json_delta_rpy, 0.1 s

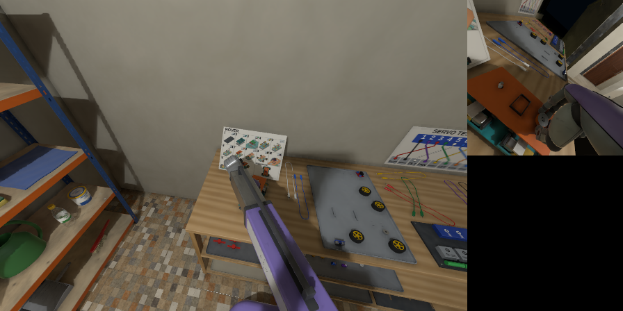R 631 182 908, 0 0 -100, -18 -98 0, 21, tips 14 29 121, 24 65 123, 5 65 123, -8 28 65, -17 30 57. Base. Camera 40 186 1680, 75 13 -65, 17 -99 0

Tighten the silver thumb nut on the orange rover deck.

{"arm": {"rotation": {"roll": 0.1, "pitch": -0.1, "yaw": 6.6}, "index": {"index_x": 0.3, "index_y": 1.3, "index_z": -0.7}}}
